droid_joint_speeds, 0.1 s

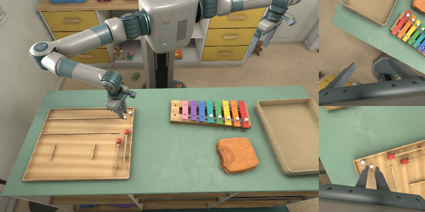R joints 107 83 -110 131 -90 86 6, 404 -430 836, 0 1 -100, 68 -74 -1, 25. L joints 110 65 -81 126 -67 106 -100, 431 332 1027, 1 0 -100, 24 -97 0, 128. Torso joints 588. Base. Camera 960 -454 1658, -53 22 -82, 40 92 -1

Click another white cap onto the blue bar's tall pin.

[0.00, 0.00, 0.00, 0.00, 0.00, 0.00, 0.00, 0.80, 0.00, 0.00, 0.00, 0.00, 0.00, 0.00, 0.00, 0.00, 0.000, 0.000, 0.000, 0.00]
